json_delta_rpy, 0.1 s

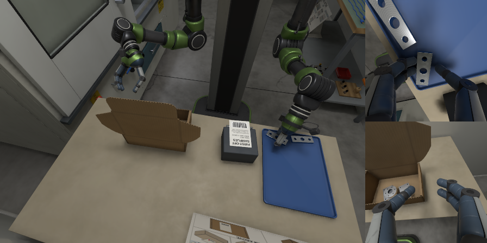R 454 -395 956, 82 0 -57, 0 -100 0, 44, tips 0 -31 145, 12 30 147, -12 30 147. L 473 226 820, -1 0 -100, 91 -40 -1, 36, tips 0 26 145, 12 -27 146, -12 -27 146. Base. Camera 916 -29 1472, -55 -18 -82, -25 97 -4

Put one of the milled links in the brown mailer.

{"left": {"grip": 0.26, "thumb": {"thumb_x": 0.0, "thumb_y": -4.2, "thumb_z": 0.3}, "index": {"index_x": 0.0, "index_y": 4.0, "index_z": -0.2}, "middle": {"middle_x": 0.0, "middle_y": 4.0, "middle_z": -0.2}}}
